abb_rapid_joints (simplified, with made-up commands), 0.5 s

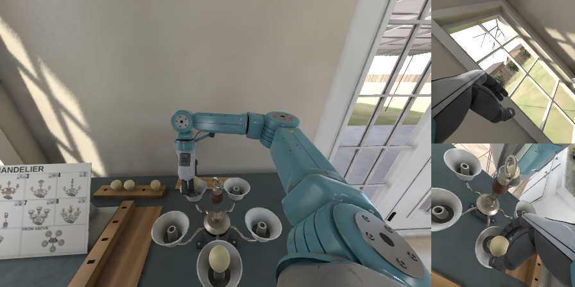R joints 123 65 -104 100 111 -92 -85, 469 -364 195, 21 -36 -91, -46 78 -42, 53, tips 15 13 124, 21 80 125, 4 81 125. L joints 155 43 -62 39 70 -88 -7, 534 472 699, 57 0 -82, -82 0 -57, 30, tips 16 -24 124, 21 -69 125, 4 -69 125. Torso joints 213. Base. Head -54 25. Camera 162 -75 539, 53 -74 -42, -81 -58 0
T_ROB_R: MoveAbsJ [122.5,64.6,-103.8,99.8,111.3,-92.2,-85.3], v10, fine, tool0;
T_ROB_R: g_MoveTo 52.6;
T_ROB_R: Set_thumb [14.7,13.0,124.1];
T_ROB_R: Set_index [21.2,80.2,125.4];
T_ROB_R: Set_middle [3.7,81.0,124.8];
T_ROB_L: MoveAbsJ [154.5,42.6,-61.9,38.5,69.8,-87.5,-7.0], v10, fine, tool0;
T_ROB_L: g_MoveTo 29.6;
T_ROB_L: Set_thumb [15.6,-24.5,124.4];
T_ROB_L: Set_index [21.0,-69.0,125.5];
T_ROB_L: Set_middle [3.7,-69.1,125.4];
Set_torso [212.8];
Set_base [0.0,0.0,0.0];
Set_head [-54.5,25.0];

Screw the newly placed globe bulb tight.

T_ROB_R: MoveAbsJ [119.9,64.5,-100.5,103.3,105.6,-103.5,-144.4], v30, fine, tool0;
T_ROB_R: g_MoveTo 53.4;
T_ROB_R: Set_thumb [14.7,12.8,124.1];
T_ROB_R: Set_index [21.2,79.7,125.4];
T_ROB_R: Set_middle [4.2,81.3,125.3];
T_ROB_L: MoveAbsJ [154.1,43.0,-61.9,39.5,69.9,-87.5,-6.5], v10, fine, tool0;
T_ROB_L: Set_thumb [15.6,-24.6,124.4];
T_ROB_L: Set_middle [3.8,-69.2,125.3];
Set_torso [214.4];
Set_base [0.1,0.2,0.0];
